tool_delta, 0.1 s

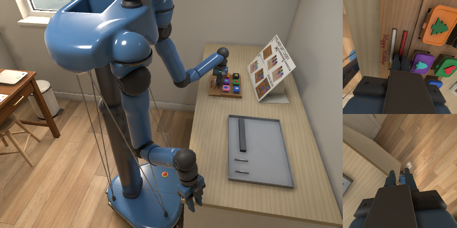R 77 880 464, 18 96 -22, -76 0 -65, 28. L 306 969 1382, 0 100 0, 98 0 -17, 7. Base. Camera 1840, -1 67 74, 100 1 0

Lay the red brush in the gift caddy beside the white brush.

R500500500 L500500503500500500497 B500500500
